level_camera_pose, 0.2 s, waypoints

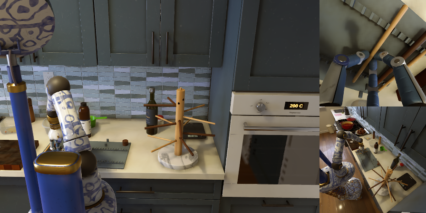R -542 879 1450, 0 100 1, -100 0 5, 10, tips 0 -17 147, 8 6 148, -10 6 147. Base. Camera 906, 1 38 92, 100 -1 0
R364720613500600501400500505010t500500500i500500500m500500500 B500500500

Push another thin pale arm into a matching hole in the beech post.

R364719613500600501400500506000t500508497i493495495m507495495
